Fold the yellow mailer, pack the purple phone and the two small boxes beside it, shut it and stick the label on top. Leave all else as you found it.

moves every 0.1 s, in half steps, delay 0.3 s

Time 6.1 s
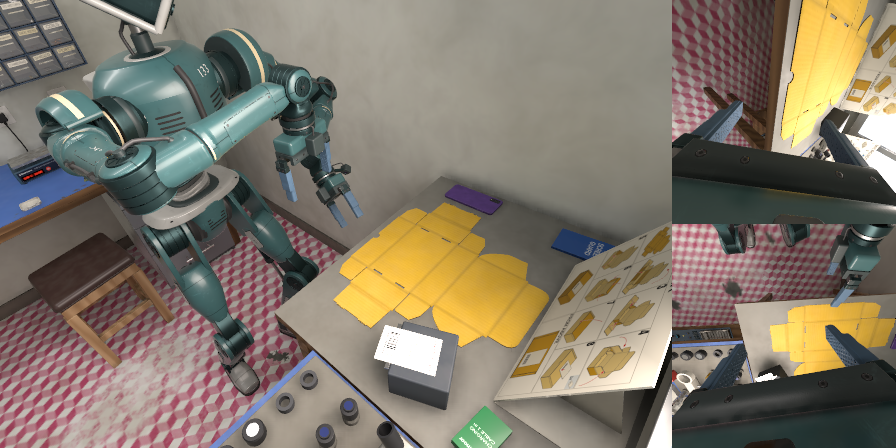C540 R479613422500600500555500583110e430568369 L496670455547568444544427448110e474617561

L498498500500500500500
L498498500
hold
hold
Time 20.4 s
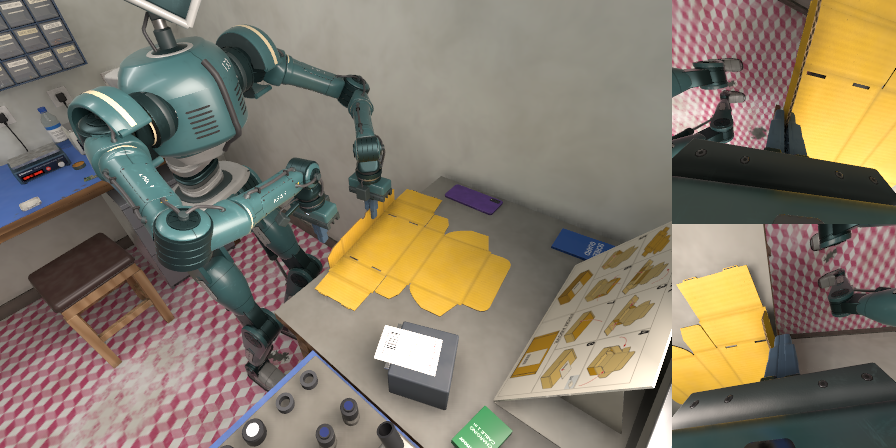C540 R470661426507599509420500560000e427593359 L505674458500600500581499442002e499611533

hold
R506526499500498500500
R511550498
R514554491
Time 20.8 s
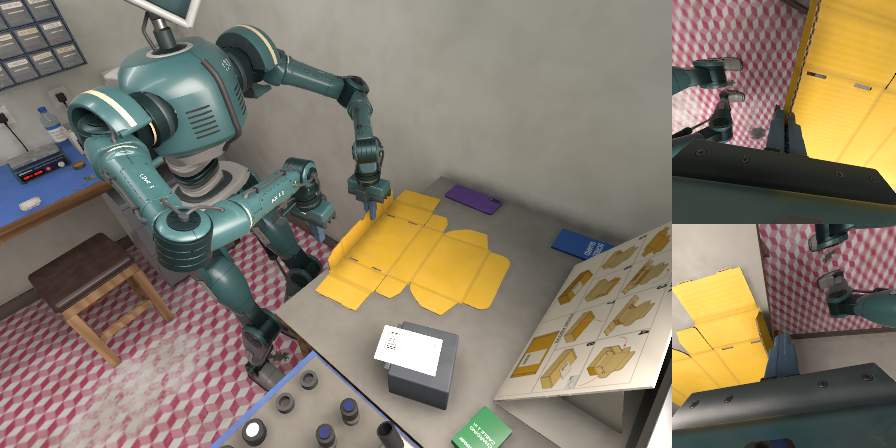C540 R470662426506599509420500560000e427593359 L504674458500600500581499442002e499611533

R520546482
R529528469
R540508464500498500500e504490499
R551500470
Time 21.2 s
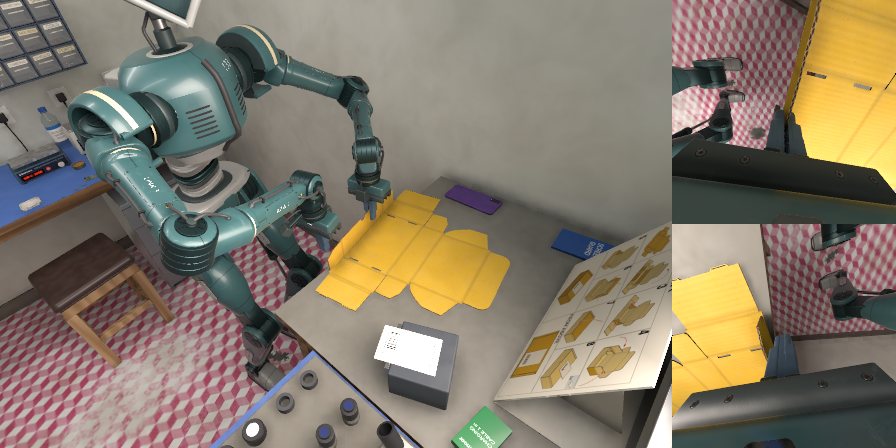C540 R473672424506599509420500559000e427598361 L504674458500600500581499442002e499611533

R559500484
R558500504
R555498522
R545500538
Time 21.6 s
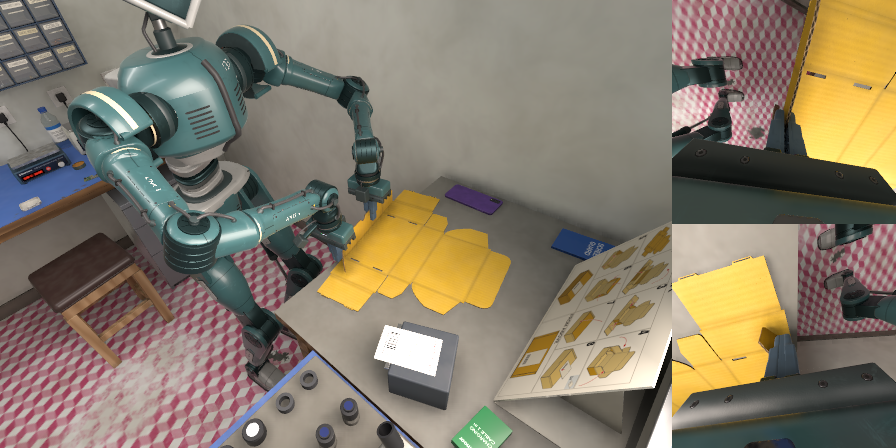C540 R483673419506599509419499559000e429597363 L505674458501600499582499443002e499612533

R532500550
R515500556
R499500555
R495500536
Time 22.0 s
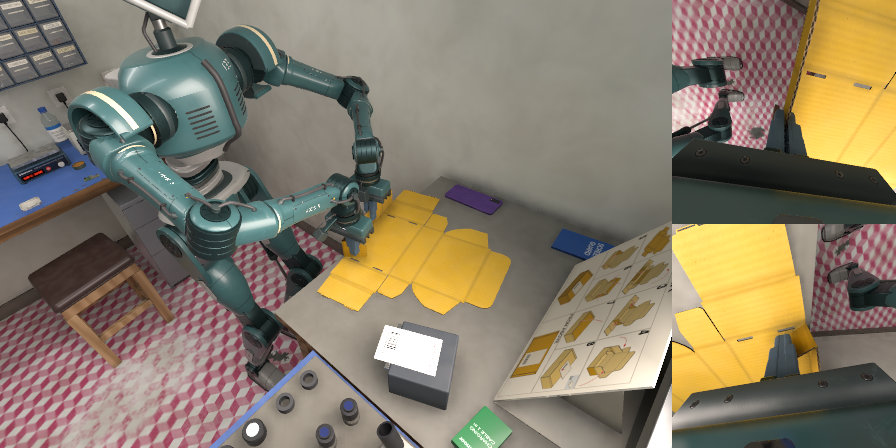C540 R492673426506599509419499559000e436599371 L505674458501600500582499442002e499611533

R498496512
R504476493e502480492
R508454481
R507444477
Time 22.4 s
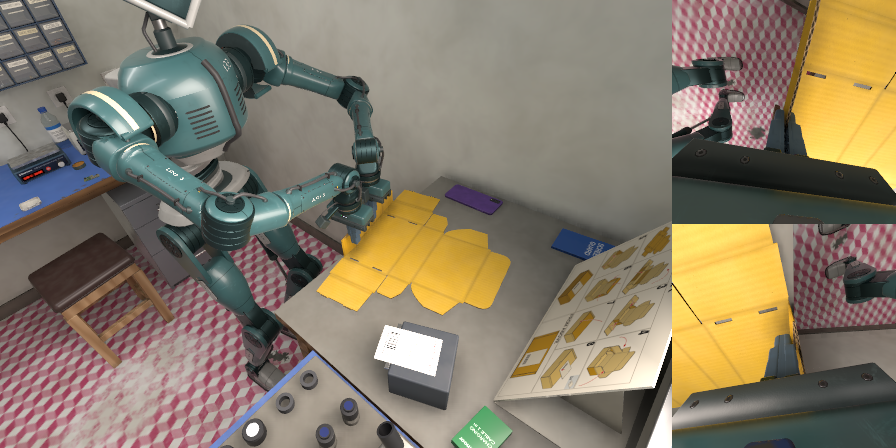C540 R492673434506599508419500559000e439600376 L504674458501600500581499442002e499611533

R506448473 L500506502499500504500
R512468443509500494500 L505496505488500510500
R515490411519500486500 L510486508478498518500
R514504397524502483500 L509488508483498515500
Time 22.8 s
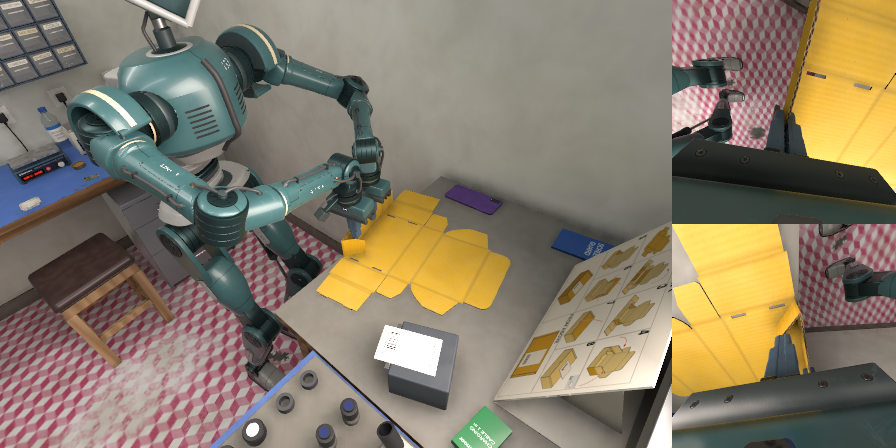C540 R493662429506599509419500559000e438593371 L504674458500600500581499442002e499611533

R515506399524500483500
R518518406525500481500
R517530418527500479500 L500502500
R515540428529500478500
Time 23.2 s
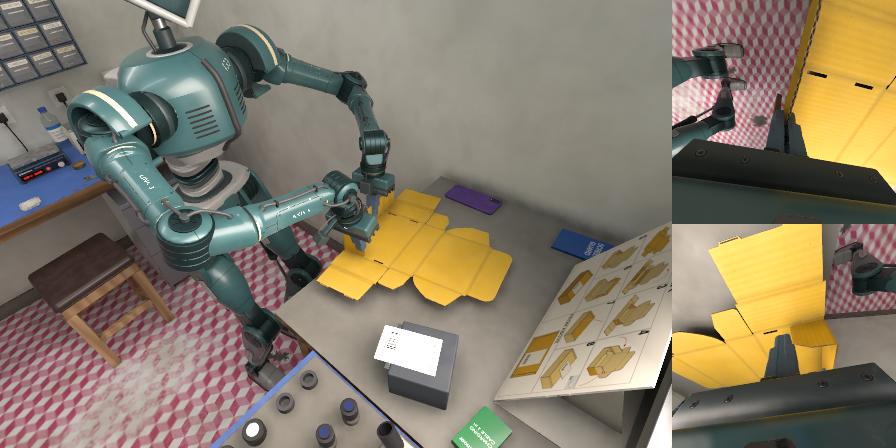C540 R497661409517595524419500559000e424595357 L506672459493599490582500443002e498610539

R518544436529500478500
R518554453525500481500
R521558476517500485500e499544522
R525546507510500492500e519530526
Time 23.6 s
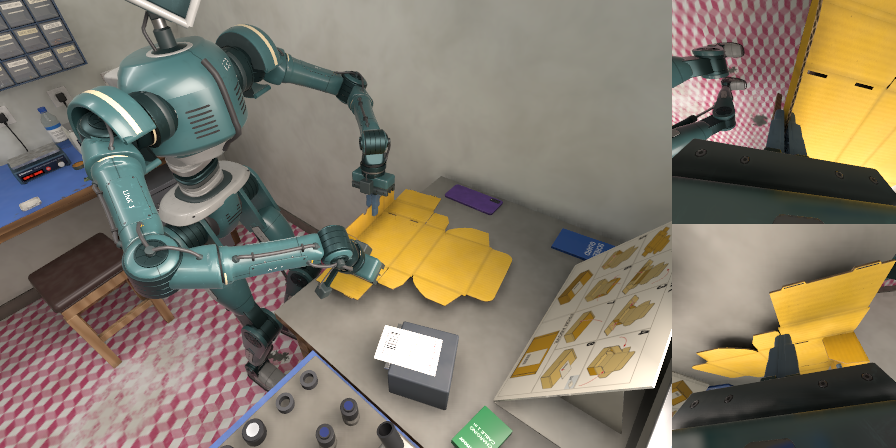C540 R501669392532584544419500559000e412604353 L506672459493599490582500443002e498610539

R529522529
R522490529498500502500
R516464520495500503500
R519460525493500505500 L498508498504500499500
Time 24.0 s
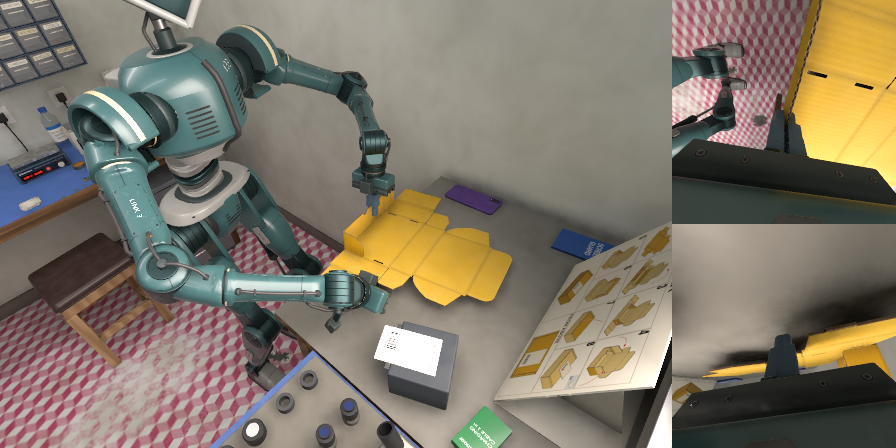C540 R506678392537577552419500559000e414611359 L506672459493599490582500443002e498610539

R525472538488500508500 L495516495509500494500
R529488545483500513500 L495516495512502492500
R530502541476500517500 L495514495512502492500
R527508536474498519500 L497510495507502495500
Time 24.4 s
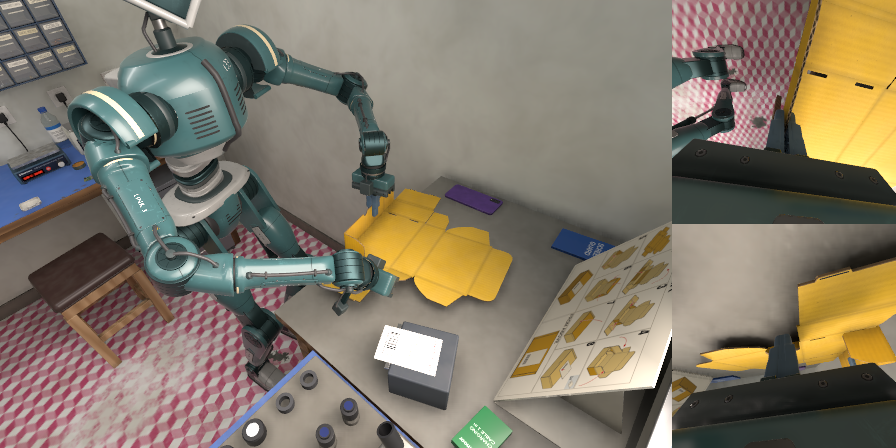C540 R510671398535581547419500559000e420606359 L506674459496600494583500444002e498611537

R524510530473500521500
R523516527473500521500
R521522527474500519500
R517534524476500517500
